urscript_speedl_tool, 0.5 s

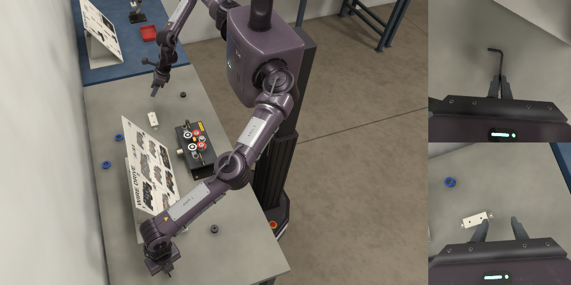R -297 1104 1229, -44 90 -4, -9 0 100, 51. L -172 1195 408, 0 100 1, 81 0 58, 5. Base. Camera 1224, 0 77 63, 100 0 0

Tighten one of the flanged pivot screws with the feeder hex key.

speedl(in_tool([-0.001, 0.002, -0.001, 0.00, 0.00, 0.00]), a=5) # right
rq_move(138) # right
speedl(in_tool([-0.002, 0.001, 0.028, -0.02, -0.01, 0.02]), a=5) # left
rq_move(244) # left
set_base([0.000, 0.000, 0.000])
